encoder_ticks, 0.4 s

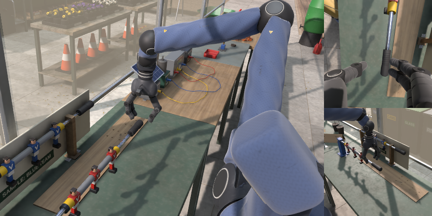R joints 18 137 -33 115 -61 37 120, 396 -742 1070, 1 3 -100, 96 -27 0, 58, tips 0 -41 176, 15 40 178, -15 40 178. Torso joints 562. Base. Camera 308 392 1739, 0 -88 -48, -99 -6 10
2252,3605,1677,3360,1354,2471,3413,58,0,-41,176,15,40,178,-15,40,178,562,0,0,2048

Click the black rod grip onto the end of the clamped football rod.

2335,3642,1670,3387,1280,2511,3370,59,0,-41,176,15,40,178,-15,40,178,564,0,0,2049
